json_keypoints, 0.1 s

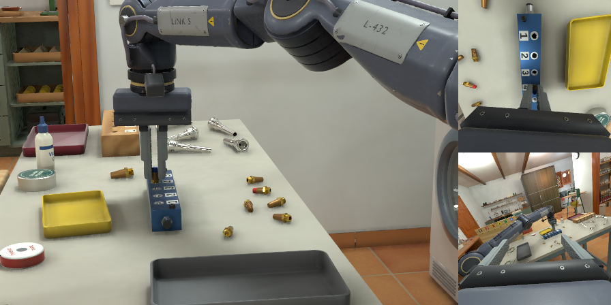R 338 -66 341, 31 95 -7, 92 -32 -22, 110. L 653 465 50, 2 1 -100, 18 98 1, 9. Camera -445 599 353, 95 -21 -25, -22 -97 -2
{"right": {"points": [300.8, -180.2, 349.2, 277.8, -45.8, 355.0, 397.8, -86.9, 326.6]}, "left": {"points": [650.0, 464.3, 170.0, 655.5, 479.7, 50.3, 650.3, 451.1, 49.9]}}

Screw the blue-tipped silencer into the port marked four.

{"right": {"points": [301.3, -180.1, 349.1, 278.3, -45.7, 354.8, 398.3, -86.8, 326.6]}, "left": {"points": [650.2, 464.0, 169.0, 660.3, 473.4, 49.4, 647.9, 457.7, 48.8]}}
